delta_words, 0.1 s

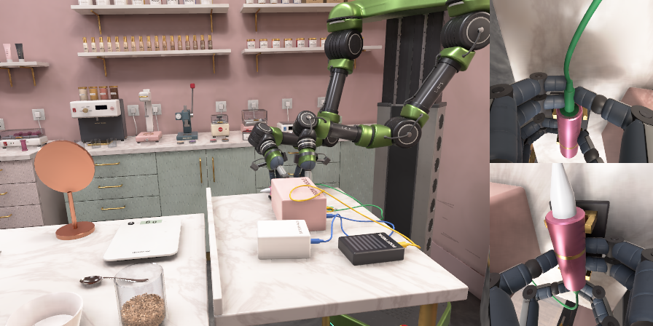R 122 377 1099, 27 91 -32, -18 37 91, 23, tips 0 -20 128, 12 20 130, -12 20 130. L 184 381 1114, -12 99 1, 12 3 -99, 3, tips 0 9 127, 12 -10 130, -12 -11 130. Base. Camera 401, -1 24 97, 100 3 0

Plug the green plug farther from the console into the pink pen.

R right 5 down 2 away 1 tipaway 0 close 15t500517490i500487494m500487495 L left 5 up 2 near 1 tipaway 0 close 3t500486491i500511494m500513493 B500500500
